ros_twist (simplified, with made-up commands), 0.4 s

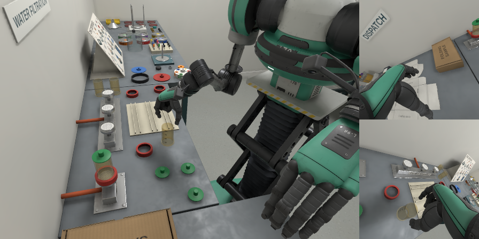R 372 -203 116, 0 0 -100, 43 -90 0, 38, tips 15 11 125, 15 83 125, 6 43 74, -9 40 66, -22 39 59. L 440 270 287, 1 0 -100, -100 0 -1, 96, tips 15 12 123, 21 -106 124, 4 -106 125, -13 -107 122, -28 -104 102. Camera 714 330 585, -48 -64 -60, -82 57 3

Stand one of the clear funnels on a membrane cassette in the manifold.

right_twist: {linear: {x: 0.002, y: -0.001, z: -0.062}, angular: {x: 0.00, y: 0.00, z: 0.00}}
right_gripper: {position: 0.038}
right_thumb: {thumb_x: 0.000, thumb_y: 0.000, thumb_z: 0.000}
right_index: {index_x: 0.000, index_y: 0.000, index_z: 0.000}
right_middle: {middle_x: 0.000, middle_y: 0.000, middle_z: 0.000}
right_ring: {ring_x: 0.000, ring_y: 0.000, ring_z: 0.000}
right_little: {little_x: 0.000, little_y: 0.000, little_z: 0.000}
left_twist: {linear: {x: 0.000, y: 0.000, z: 0.000}, angular: {x: 0.00, y: 0.00, z: 0.00}}
left_gripper: {position: 0.096}
left_thumb: {thumb_x: 0.000, thumb_y: 0.000, thumb_z: 0.000}
left_index: {index_x: 0.000, index_y: 0.000, index_z: 0.000}
left_middle: {middle_x: 0.000, middle_y: 0.000, middle_z: 0.000}
left_ring: {ring_x: 0.000, ring_y: 0.000, ring_z: 0.000}
left_little: {little_x: 0.000, little_y: 0.000, little_z: 0.000}
